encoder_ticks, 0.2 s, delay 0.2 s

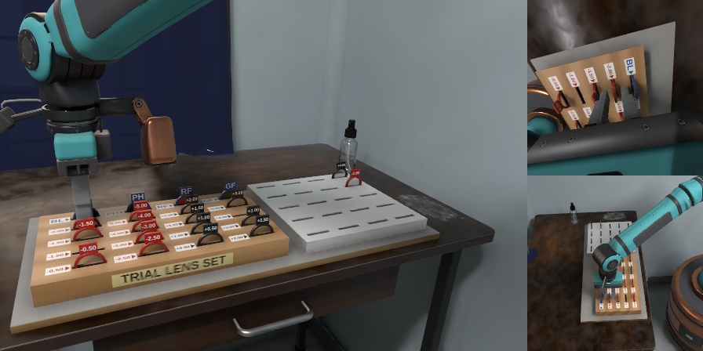R joints -29 11 101 0 68 118, 662 331 71, 0 0 -100, 100 1 0, 22. Camera 68 317 338, 85 -39 -35, -40 -92 4
1720,2175,3198,2050,2818,3391,22

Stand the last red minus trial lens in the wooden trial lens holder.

1721,2172,3190,2049,2829,3391,22
